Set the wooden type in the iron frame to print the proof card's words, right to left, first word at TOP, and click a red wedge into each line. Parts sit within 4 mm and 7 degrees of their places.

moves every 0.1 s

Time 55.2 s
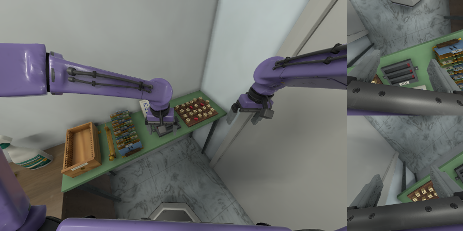C547 R572602328500600500400500504094e560510253 L488613323500600500400500503094e430519276 E502547

hold
B502500504
B505500513
B511500526
B516501540
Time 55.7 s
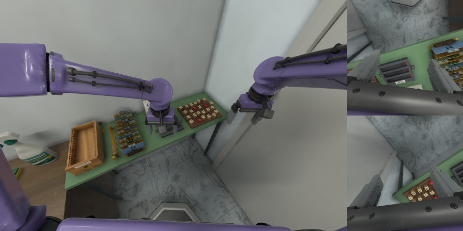C547 R572602328500600500400500504094e560510252 L488612323500600500400500503094e430520277 E502547

R498501503 L498501502 B522501552
B526501560
R498500502 B529502567
L499500500 B531502575
R498499500 B532502578
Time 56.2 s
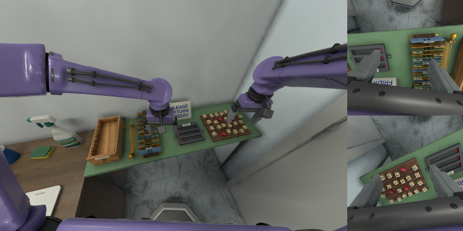C547 R572602328500600500400500504094e560510250 L488613323500600500400500503094e431519276 E502547

L498500500 B533502577
B533502577
B531502573
B528502568
B525502559
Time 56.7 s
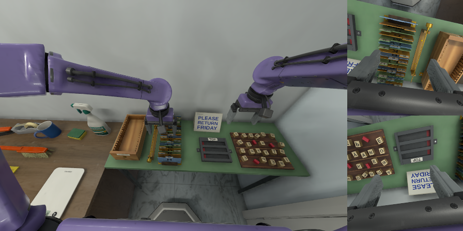C548 R572602328500600500400500504094e560510250 L488613322500600500400500503094e431519276 E502547

B521501548
R501500498 B516501536
R502500498 B510501525
L502499498 B505501512
R502499497 L502499498
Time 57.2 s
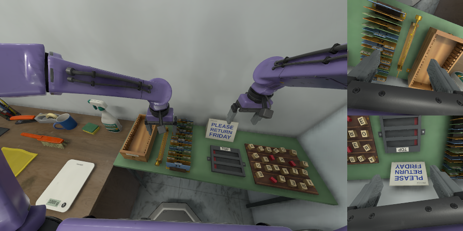C548 R572602328500600500400500504094e560510253 L488613322500600500400500503094e430519275 E502547

hold
hold
hold
hold
hold
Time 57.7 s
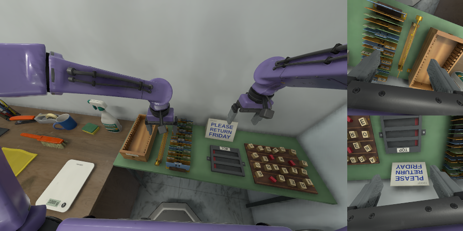C547 R572602328500600500400500504094e560510253 L488613322500600500400500503094e430519276 E502547

hold
hold
R501500500500501500500 B500500500
R504501499500506500500
R512503497499517500500
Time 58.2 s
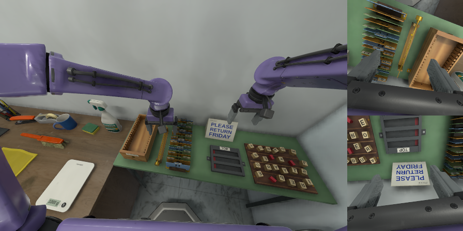C547 R573602328500600500400500505094e560510253 L488613323500600500400500503094e430519276 E502547

R524505494498532500500
R536506492497547500500
R545505489498560500500
R551504487498570500500e495504511
R553501484499575499500
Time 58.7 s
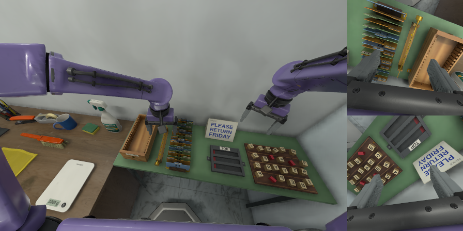C547 R588604324498600497431501572094e557512256 L488613323500600500400500503094e430519276 E502547

R552498483500574498500
R548496484501569497500
R540494486502559497500
R530495489502545498500
R519496493501529499500
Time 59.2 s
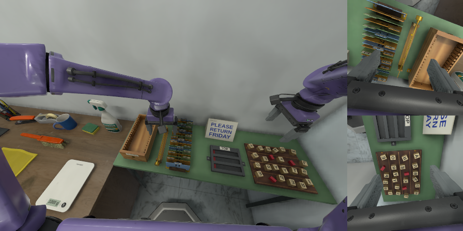C547 R605602318499600500508500600094e555513260 L488613323500600500400500503094e430519276 E502547

R510498496
hold
R501500499500501499500
hold
hold
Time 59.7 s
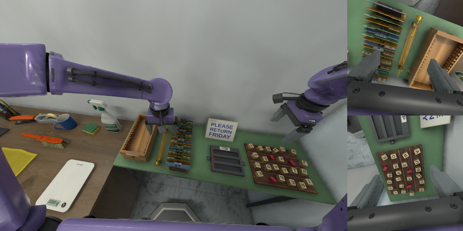C547 R607602317500600500517500599094e554513261 L488613323500600500400500503094e430519276 E502547

hold
E490500
E466499
E433498
E399498
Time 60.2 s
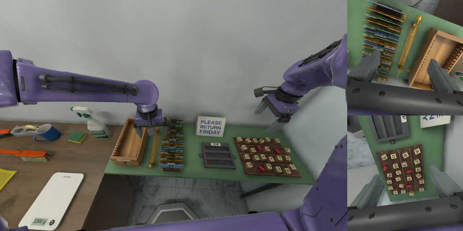C547 R591602333500600500500500600094e548514269 L474613319500600500401500487094e423520264 E492547

E373497
E359497
E359497
E372497
E397497
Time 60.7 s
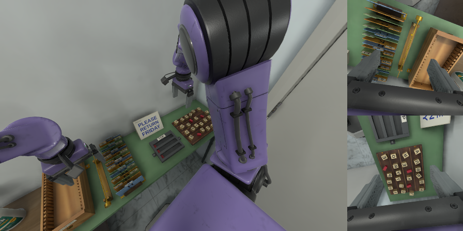C546 R502602368500600500435500576094e511514291 L422613281500600500433500426094e420520206 E452546

E433498
hold
hold
hold
hold
hold
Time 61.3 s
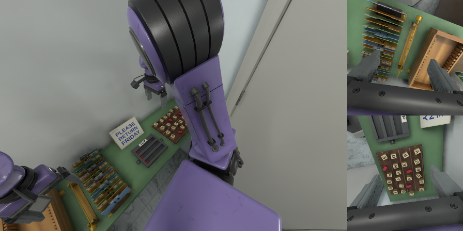C546 R478603366500600500423500564094e501514292 L414613266500600500447500415094e425520192 E442546

hold
R504505500500501500460
R509512501500501500460
R518526502500502500460
R527538503500503500471
R535549504500503500500
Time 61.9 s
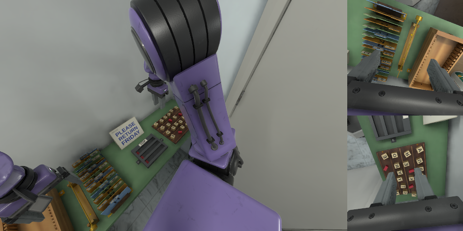C546 R483609367500600500424500565032e501514295 L414613266500600500447500415094e425520192 E442546

R540555505500504500500
R542558504500504500500
R543559504500504500500
R543559504500504500500
R543559504501503500500
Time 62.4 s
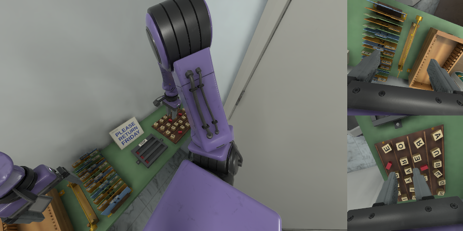C546 R499632368500600499428500569032e503518309 L414613266500600500447500415094e425520192 E442546

R541557504501504500500
R538553504
R530542503500503499500
R522529502
R512516501
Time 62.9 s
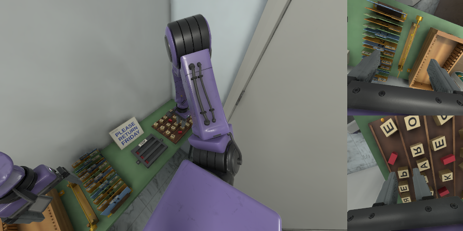C546 R512651370500600499431500572032e508525326 L414613266500600500447500415094e425520192 E442546

R505507500501501500500
hold
hold
hold
hold
R499506500
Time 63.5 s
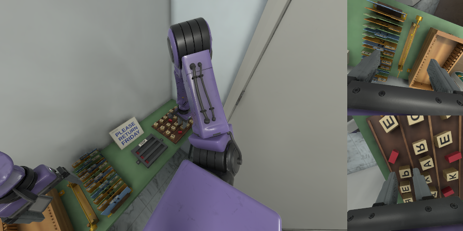C546 R515654370500600500432500573032e509526328 L414613266500600500447500415094e425520192 E442546

R499513500
R499516500
R500516500
R500512500
R500508500
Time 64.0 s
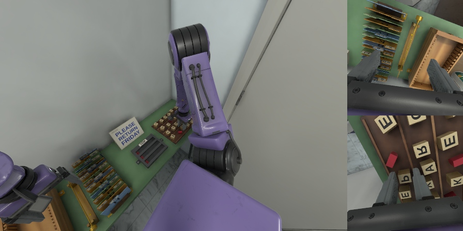C546 R514659370500600500432500573032e509529332 L414613266500600500447500415094e425520192 E442546

R500504499
R500502500
hold
hold
hold
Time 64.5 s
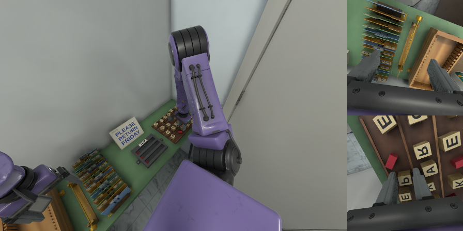C546 R514660370500600500432500573032e510530333 L414613266500600500447500415094e425520192 E442546

R500500499500500500481
hold
hold
R500500500
R500497500
R500493500
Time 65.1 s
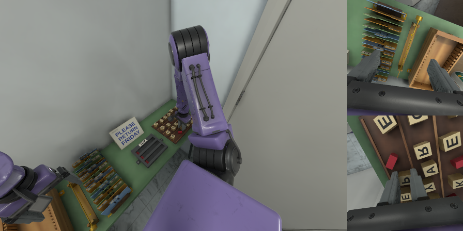C546 R514660370500600500432500573023e510530332 L414613266500600500447500415094e425520192 E442546

R500486500
R500480500
R497477499
R493478496
R483484491499498500500
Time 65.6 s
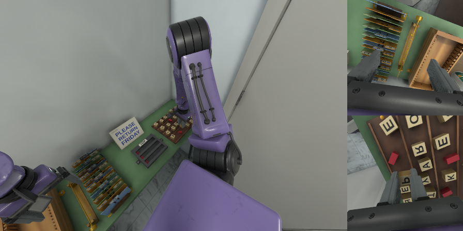C546 R513652369500600500432500573023e509525327 L414613266500600500447500415094e425520192 E442546

R470490486499497500500
R458495481500496500500
R450498477500497500500
R445499474500496500500
R444499473500496500500
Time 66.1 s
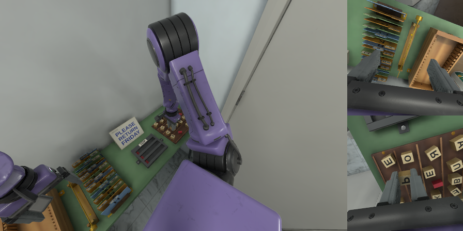C546 R495650361500600500428500570023e500523319 L414613266500600500447500415094e425520192 E442546

R444500473500496500500
R444500473500496501500
R444502474499496501500
R447505475499496501500
R455508478499497500500
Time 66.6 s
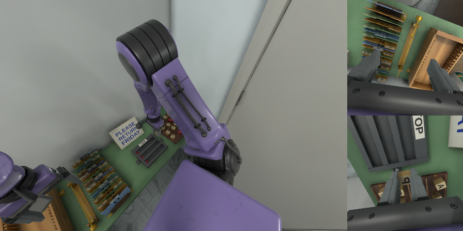C546 R475651352500600500425500566023e488525308 L414613266500600500447500415094e425520192 E442546

R465508484500497500500
R478506489
R488503495500499501500
hold
hold
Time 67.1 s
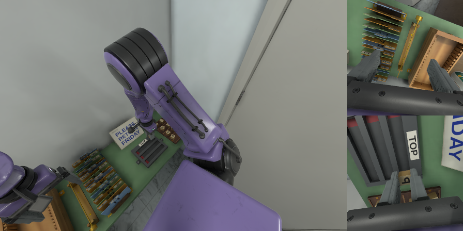C546 R466653348500600500423500564023e484528305 L414613266500600500447500415094e425520192 E442546

hold
hold
R501505500
R502510501
R502514501
R501515501
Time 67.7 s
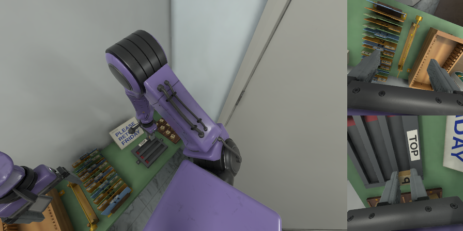C546 R466656348500600500423500564023e483529307 L414613266500600500447500415094e425520192 E442546

R501514502
R502513502
R503509503
R503507504
hold
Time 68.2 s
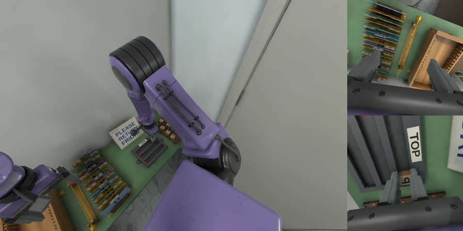C546 R467660349500600500423500564023e482532311 L414613266500600500447500415094e425520192 E442546

R502502503500500500510
R501501502500500500507
hold
R500500500
hold
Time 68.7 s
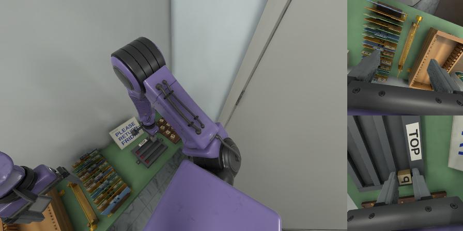C546 R468661349500600500423500564030e482532312 L414613266500600500447500415094e425520192 E442546

R500495499e498498493
R501490500e500495491
R504484505500501500500e504492491
R509481512500502500500
R520482524500503500500
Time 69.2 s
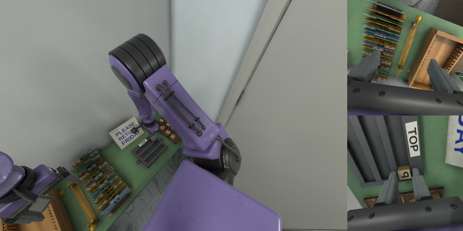C546 R469657351500600500424500564030e483530310 L414613266500600500447500415094e425520192 E442546

R530485536500504500500
R538489546500505500500
R543493552500506500500
R546496555500506500500
R547499556500506499500
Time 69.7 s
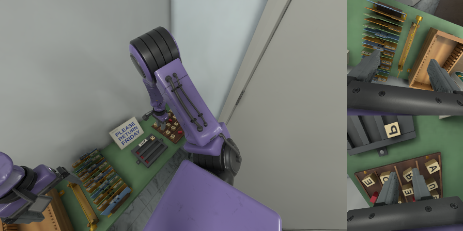C546 R481652366499600499428500569030e491529319 L414613266500600500447500415094e425520192 E442546

R547500556501506499500
R547500556501506499500
R547500556501506500500
R547500556500506500500
R547500556501506500500
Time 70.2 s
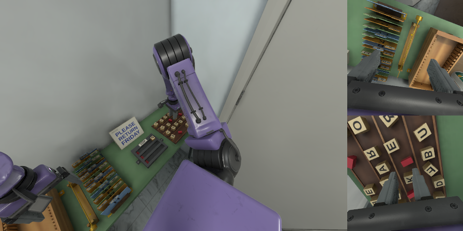C546 R500652388500600500434500575030e501535334 L414613266500600500447500415094e425520192 E442546

R547500555501506500500
R545502553501506500500
R541504549500505500500
R533505540501504499500
R523505528501503499500
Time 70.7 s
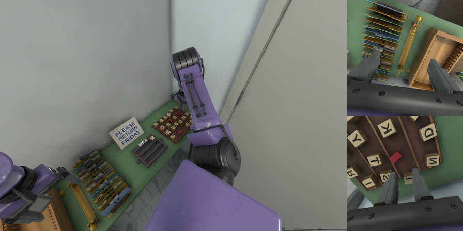C546 R519653411500600499440500580030e511546346 L414613266500600500447500415094e425520192 E442546

R513503516
hold
hold
hold
hold
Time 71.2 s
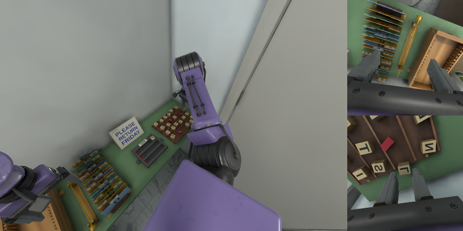C546 R522654415500600500441500581030e513549348 L414613266500600500447500415094e425520192 E442546

R500506500
R500511500500499501500
R500515500
R500515500
R500512500
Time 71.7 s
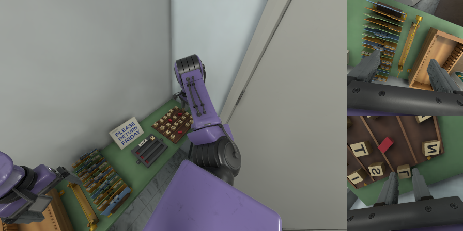C546 R522659415500600500441500581030e514552349 L414613266500600500447500415094e425520192 E442546

R499508500
hold
R500502499500500500483
hold
hold
hold
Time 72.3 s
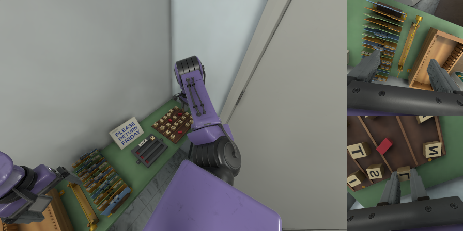C546 R522660415499600500441499580023e514553350 L414613266500600500447500415094e425520192 E442546

R500500500
R500496500
R500490500
R500482500
R499477499500499500500
R497477496500496500500
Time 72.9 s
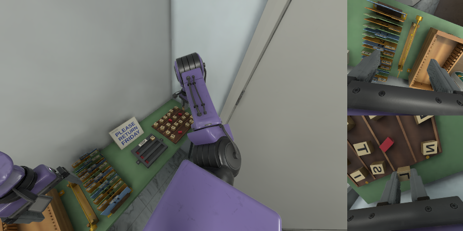C546 R522655415499600500440499580023e514550348 L414613266500600500447500415094e425520192 E442546

R493480492500490499500
R486487483500480499500
R479492475500469499500e491478485
R474496467500459500500e493477484
R470498463499452500500
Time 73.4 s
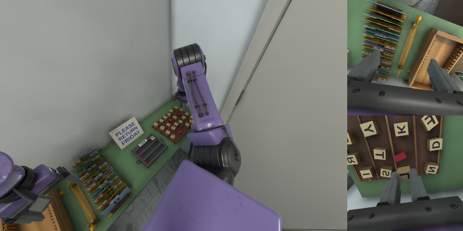C546 R515651407500600501416500554023e511542343 L414613266500600500447500415094e425520192 E442546

R468499461499448500500
R468499461499446500500
R468500460500445500500
R468500460500445500500
R468500460500445500500
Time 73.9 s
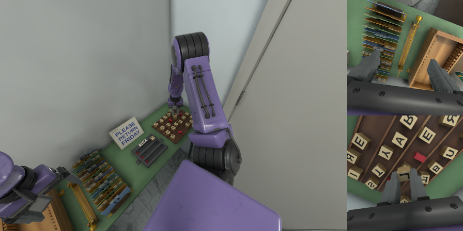C546 R502651391500600500402500481023e511533337 L414613266500600500447500415094e425520192 E442546

R468499461500445500500
R468499461500445500500
R468499461500445500500
R467500461499445500500
R467500460499445500500
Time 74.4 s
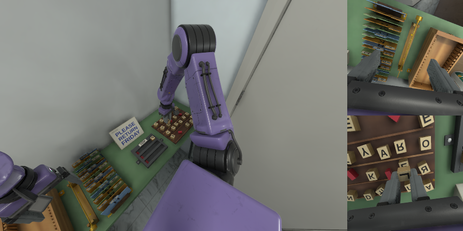C546 R490650377500600500437500423023e512528332 L414613266500600500447500415094e425520192 E442546

R468500460500446500500
R468500460500446500500
R468499461500446500500
R468499461500445500500
R468500461500445500500
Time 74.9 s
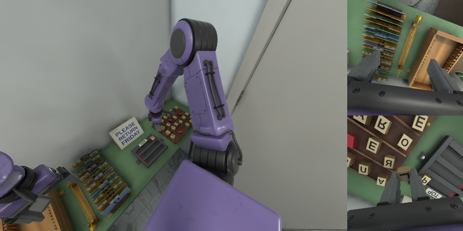C546 R476650360501600500516500401023e512526329 L414613266500600500447500415094e425520192 E442546

R468501461500446500500
R469504462499450500500
R471506465499456500500
R477507472499466501500
R484507480500476501500
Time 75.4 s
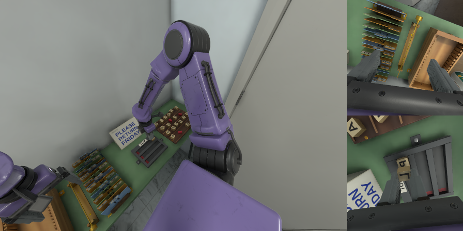C546 R465652346501600500571500430023e508527329 L414613266500600500447500415094e425520192 E442546

R491504489500486501500
hold
R499501498
hold
hold
hold
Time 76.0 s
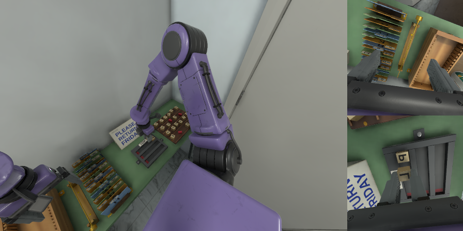C546 R463653344500600500577500436023e507528329 L414613266500600500447500415094e425520192 E442546

R500504499
R500509498
R500514498
R500515499
R501515501
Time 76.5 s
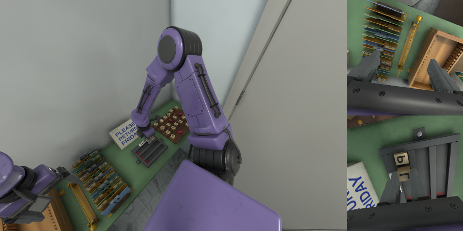C546 R463657343500600500577500436023e504530330 L414613266500600500447500415094e425520192 E442546

R502512502
R503510503
R503506504
R503504503
R502502502500500500510
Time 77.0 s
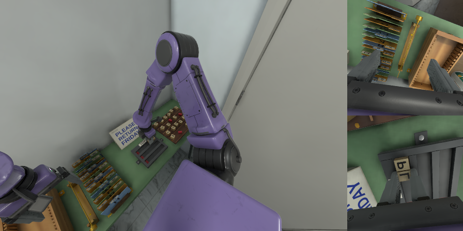C546 R464661345500600500577500436028e502532331 L414613266500600500447500415094e425520192 E442546

R501501501500500500507
hold
R500496500
R501491500
R506484501500499500500
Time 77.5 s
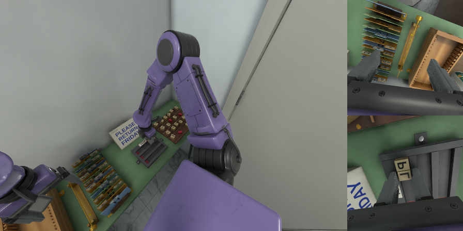C546 R464659345500600500577500436030e503531331 L414613266500600500447500415094e425520192 E442546

R514481502500497500500
R528481505500494500500
R542484508500492500500
R553489511500490500500
R560494512500489499500
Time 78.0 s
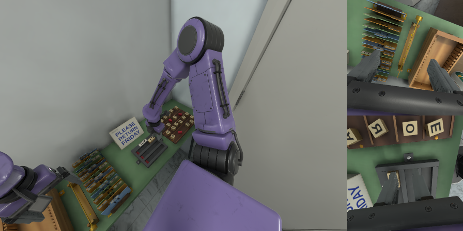C546 R478653348500600500582500443030e516526331 L414613266500600500447500415094e425520192 E442546

R561499511500488499500
R557503510500489499500
R545505508500491499500
R533506506500493499500
R519504503
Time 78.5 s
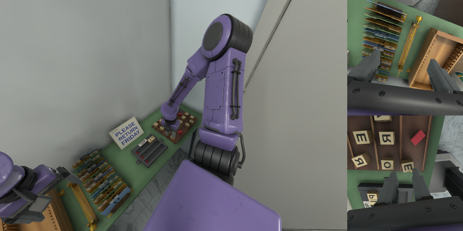C546 R497654351500600500589500455030e532525331 L414613266500600500447500415094e425520192 E442546

hold
hold
hold
hold
R500505500
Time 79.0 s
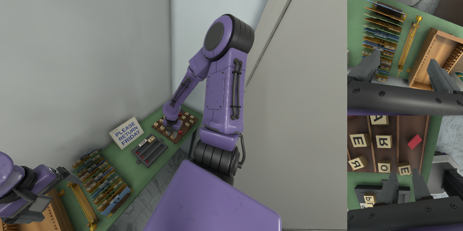C546 R499654351501600500590499456030e533525331 L414613266500600500447500415094e425520192 E442546

R500511499500499501500
R500515499
R500515499
R500511500
R500508500
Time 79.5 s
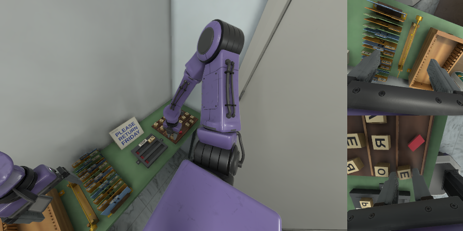C546 R499659351500600500590500456030e529528334 L414613266500600500447500415094e425520192 E442546

hold
hold
R500501500
hold
R500500500500500500483
hold
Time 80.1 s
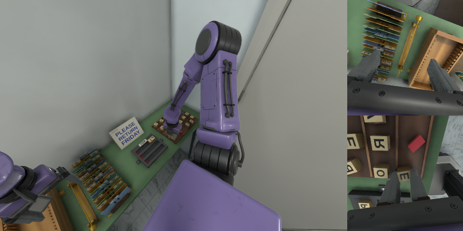C546 R499660351500600500590500457023e528528335 L414613266500600500447500415094e425520192 E442546

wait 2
R500497500
R500493499
R500486499
R500480500
R498477499500501499500e510487485
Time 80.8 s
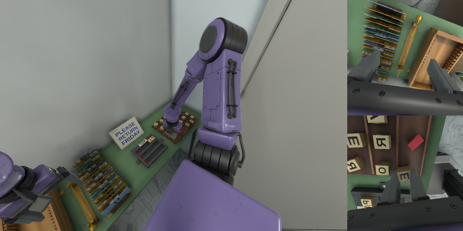C546 R499657351499600500590500457023e531526332 L414613266500600500447500415094e425520192 E442546

R493479497500502499500e502487485
R483484494500504499500e490490488
R469490491500506500500e479494492
R458495488500507500500e469497496
R450498485500508500500
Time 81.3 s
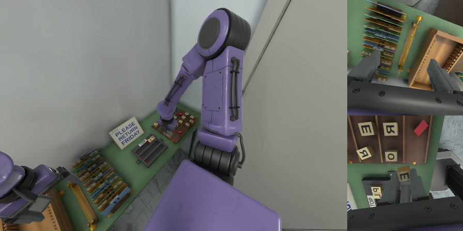C546 R491650349501600500587500451023e527523328 L414613266500600500447500415094e425520192 E442546

R446499483500509501500
R444499482500509501500
R445501483500509501500
R447505483499509501500
R454508486499509501500
